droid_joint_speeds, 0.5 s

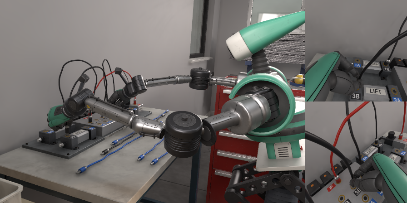R joints 109 -1 -96 59 40 -78 144, 752 54 109, 63 33 -71, 47 -88 1, 0, tips 16 40 126, 16 56 127, 6 45 62, -10 43 56, -22 42 51. L joints 84 57 -55 68 91 -47 36, 736 342 105, 25 -66 -71, -94 -35 -1, 0, tips 16 -36 125, 16 -53 126, 7 -44 69, -10 -41 62, -22 -40 56. Torso joints 134. Base. Camera 76 1103 413, 38 -90 -21, -92 -40 5

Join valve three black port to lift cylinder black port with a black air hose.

[-0.04, -0.23, 0.16, -0.48, 0.13, -0.01, -0.42, 1.00, 0.000, 0.000, 0.000, 0.000, 0.000, 0.000, 0.000, 0.000, 0.000, 0.000, 0.000, 0.000, 0.000, 0.000, 0.000, 0.03, 0.02, -0.06, 0.07, -0.18, -0.01, 0.07, 1.00, 0.000, 0.000, 0.000, 0.000, 0.000, 0.000, 0.000, 0.000, 0.003, 0.000, 0.000, 0.000, 0.000, 0.000, 0.000, -0.002, 0.000, 0.000, 0.000]
